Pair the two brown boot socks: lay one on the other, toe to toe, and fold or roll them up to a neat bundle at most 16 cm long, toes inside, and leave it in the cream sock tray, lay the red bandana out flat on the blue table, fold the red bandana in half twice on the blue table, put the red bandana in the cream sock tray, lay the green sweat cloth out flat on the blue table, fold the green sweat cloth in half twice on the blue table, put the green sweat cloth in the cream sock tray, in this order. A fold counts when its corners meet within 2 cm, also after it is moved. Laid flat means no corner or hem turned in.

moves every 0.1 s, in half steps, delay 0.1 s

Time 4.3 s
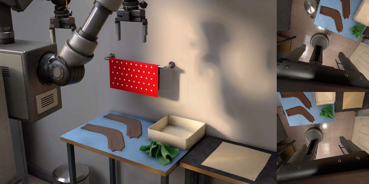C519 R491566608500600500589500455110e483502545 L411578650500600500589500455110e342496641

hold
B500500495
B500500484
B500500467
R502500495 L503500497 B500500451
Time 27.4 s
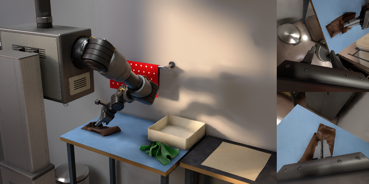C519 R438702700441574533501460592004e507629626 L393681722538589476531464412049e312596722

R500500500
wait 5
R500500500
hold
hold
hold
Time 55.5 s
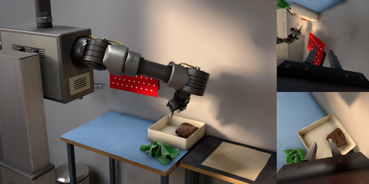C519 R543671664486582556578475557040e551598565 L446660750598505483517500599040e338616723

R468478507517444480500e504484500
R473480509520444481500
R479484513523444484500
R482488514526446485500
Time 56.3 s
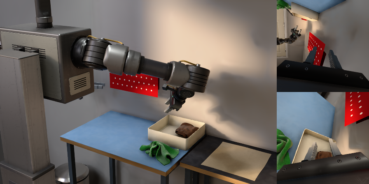C519 R534665668458568560508437577040e552595567 L446660750598505483517500599040e338616723

R488490518529446486500
R486490519529448486500
R487488521532450482500
R489490520535452481500
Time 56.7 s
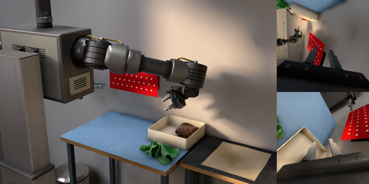C519 R531663672442561554474423558040e552595577 L446660750598505483517500599040e338616723

R490492522540458477500
R493494525543466473500
R493494525548474469500
R495494524550480468500
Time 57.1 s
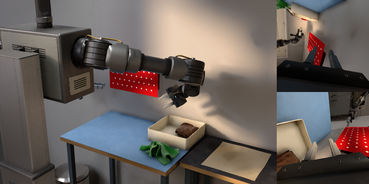C519 R530661677437556553447418523040e551593584 L446660750598505483517500599040e338616723

R499496522551486468500
R499498524554490469500
R501498523555494470500e497526471
R501498523555496470500
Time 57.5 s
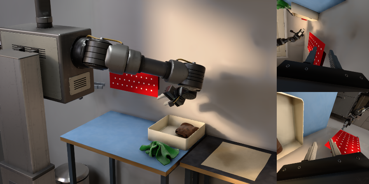C519 R529661683443547567428431487040e551597580 L446660750598505483517500599040e338616723

R499498524555496470500
R499498524556496468500
R499498524554494469500 L498500501
R499498522553494471500
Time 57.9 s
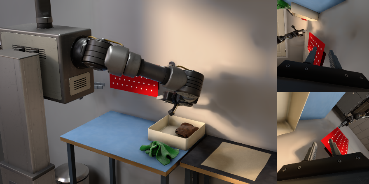C519 R529660688449529581417460462040e549604576 L446660750598505483517500599040e338616723

R499500522551496472500
R500500522547496474500
R501500517537496480500
R498500512525498487500
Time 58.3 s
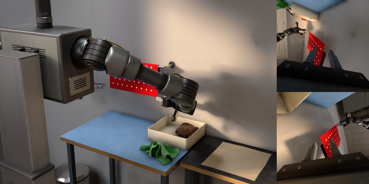C519 R529660692449510586414493450040e544613579 L446660750598505483517500599040e338616723

hold
R501500502504500498500
hold
hold
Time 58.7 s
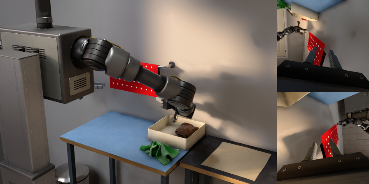C519 R529660693449505586414500449040e542617582 L446660750598505483517500599040e338616723

R491498515 L516500497
R482498529 L534500494
R476500541 L547500493
R477502542 L549500492498498501500
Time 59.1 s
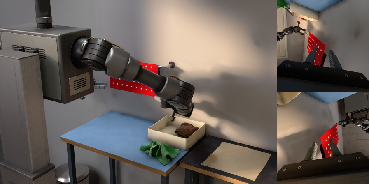C519 R526660697449505586414500449040e541618584 L451660749598505483517500599040e341616723

R477500538 L546500491
R480498530 L538500493
R488500518 L522500495
hold
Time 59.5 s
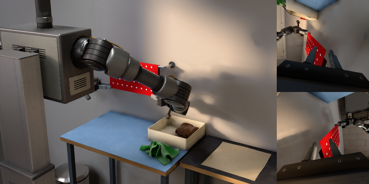C519 R522660705449505586414500449040e539619591 L460660748599505484516501599040e348618723

hold
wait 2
R502498499500500500460 L500500500500500500460
hold
hold
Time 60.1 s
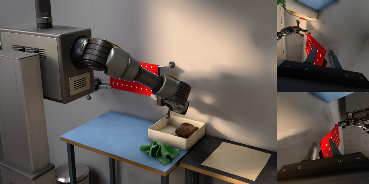C519 R522660705449505586414500449040e539619591 L460660748599505484516501599040e349618723

hold
hold
hold
hold
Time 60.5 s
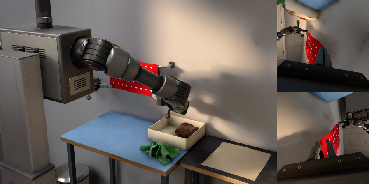C519 R522660705449505586414500449016e539619591 L460660748599505484516501599002e349618723

hold
hold
hold
hold
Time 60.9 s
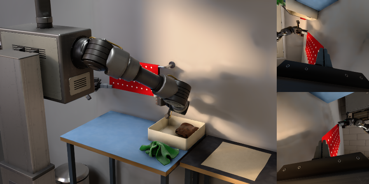C519 R522660705449505586414500449002e539619591 L460660748599505484516501599002e349618723

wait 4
R491502493493500505504 L495500489493500503504
R483502485485500511500 L491500480486500508500
R477500477480500515500 L486500471479500513500
R473498472475500519500 L484498468474500515500
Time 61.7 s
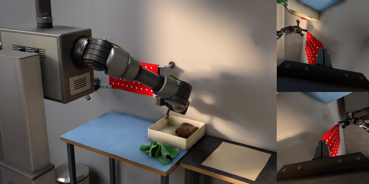C519 R520660704449507586414494449002e540618590 L459660746598507484516506599002e346617723

R473496466470502526500 L477496462467500518500
R471492462466502532500 L474492459458500520500e460470508
R469490457463500535500 L471490456455498521500e460468508
R468490455461500536500 L470490454454498524500
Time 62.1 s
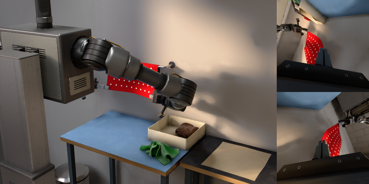C519 R515659697448516584417469454002e544614582 L455659738597515482513531594002e339612725

R468486455462502538500 L468486455452498525500
R469482457460502539500 L469482457449498524500
R471476456459504541500 L471476458447498522500
R471470458458506544500e514472470 L471470458442496522500
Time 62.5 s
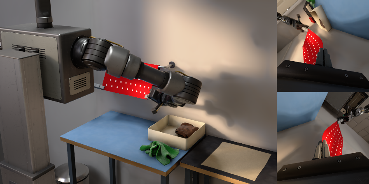C519 R508656688444524579429436469002e547609575 L448656729594524477503563578002e330606725

R472464460458506546500e513472473 L472464460440494523500
R473462461457506548500 L472464460440494523500
R472464460457506546500 L472464460442494522500
R472464460457506546500 L472464460442494522500
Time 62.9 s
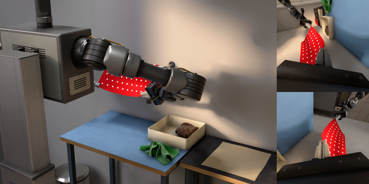C519 R502649679439529574454411496002e549604568 L442650720591528469488589545002e323601725

R474460463457508546500 L474460463441494525500
R472458464457508546500 L475456465441494525500
R473452466456508545500 L475452465442492527500
R476450469456508545500 L476450469444492526500
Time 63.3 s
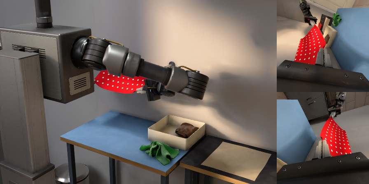C519 R497641671433529568486405528002e551600562 L437641712588529461470595503002e317598724

R475448471454508545500 L476448469444492526500e478470499
R474450470454508545500e506478482 L474450470443492528500
R468452466455508547500e504478479 L470452465442492527500
R461456458457508546500 L463456457441492525500
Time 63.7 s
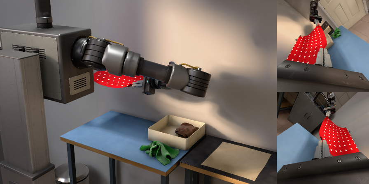C519 R491631665427528563517420557002e552596558 L431631706585529455454581464002e312592723

R446466444461506547500 L446468444442492522500
R433478433466504547500 L430478432444494517500
R422492427473500544500 L423490426450496510500
R418502424478498540500 L418502424455498506500
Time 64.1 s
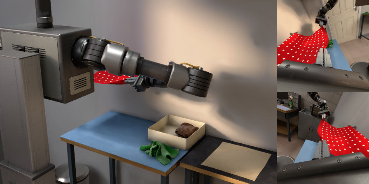C519 R481624654422521559543449575002e551595551 L421624695583522449446551433002e301589717

R418506424481498536500 L418508424458498504500
R422506427481500536500 L422508427460498504500
R427506435483500533500 L428506432465498504500
R437506444486500528500 L439506443469498504500
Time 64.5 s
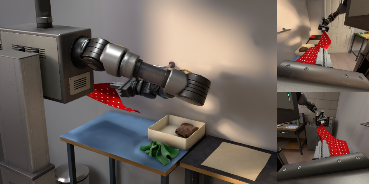C519 R464624638418507556553475581002e548600542 L404625679584509446446526420002e288586707

R454504457491498519500 L454504458477500503500
R471504471493498514500 L469504472486500502500
R486502486497500508500 L486502486492500501500
L496502495
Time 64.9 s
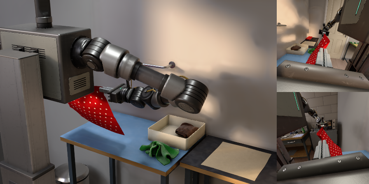C519 R453625628417499556556490582002e545604538 L393625669584502446446511416002e282583701

hold
hold
hold
hold
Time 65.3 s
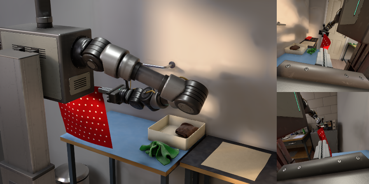C519 R453625628417498556556491582002e544604538 L393626668584501446446509416002e281583701

hold
hold
hold
hold
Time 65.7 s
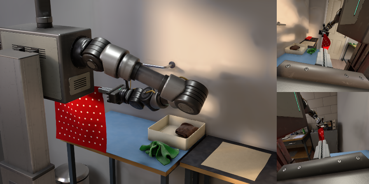C519 R453625628417498556556491582002e544604538 L393626669584501446446509416002e281583701

hold
hold
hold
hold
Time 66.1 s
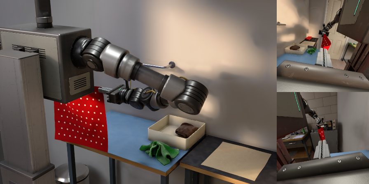C519 R453625628417498556556491582002e544604538 L393626669584501446446509416002e281583701

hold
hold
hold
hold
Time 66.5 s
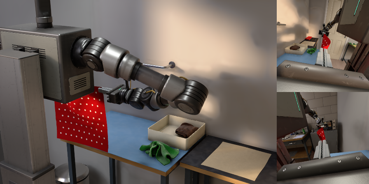C519 R453625628417498556556491582002e544604538 L393626669584501446446509416002e281583701

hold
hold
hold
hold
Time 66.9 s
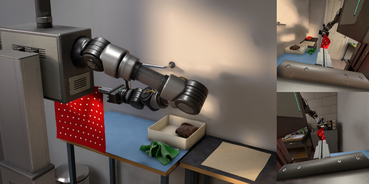C519 R453625628417498556556491582002e544604538 L393626669584501446446509416002e281583701

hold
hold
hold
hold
